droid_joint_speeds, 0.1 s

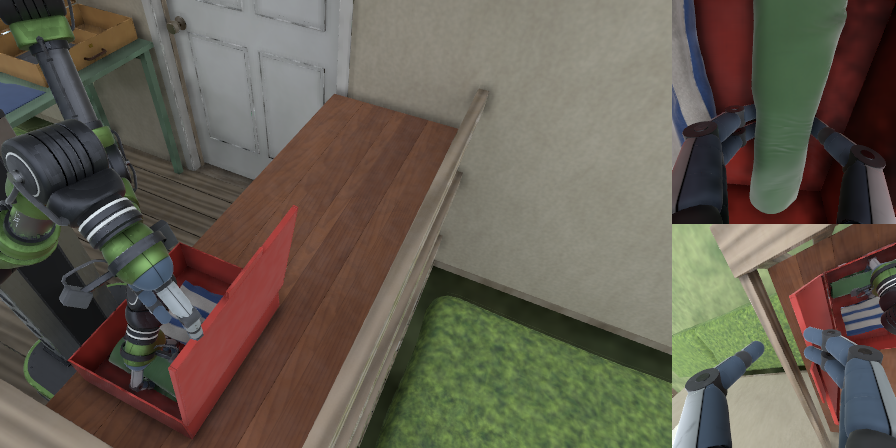R joints -11 51 90 -16 -87 -163, 761 -125 468, 27 1 -96, -94 21 -26, 44, tips 0 -31 145, 12 30 147, -12 30 146. L joints -29 24 64 34 -67 116, 546 -99 26, 0 3 -100, 9 -100 -3, 47, tips 0 33 145, 12 -31 147, -12 -31 147. Torso joints 692. Base. Camera 1065 -295 973, -31 61 -73, 87 49 4

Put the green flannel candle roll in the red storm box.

[0.00, 0.00, 0.00, 0.00, 0.00, 0.00, 0.66, 0.000, 0.000, 0.000, 0.000, 0.000, 0.000, 0.000, 0.000, 0.000, 0.00, 0.00, 0.00, 0.00, 0.00, 0.00, 0.47, 0.000, 0.017, 0.011, 0.000, -0.025, 0.001, 0.000, -0.018, 0.001, 0.000, 0.000, 0.000, 0.00]
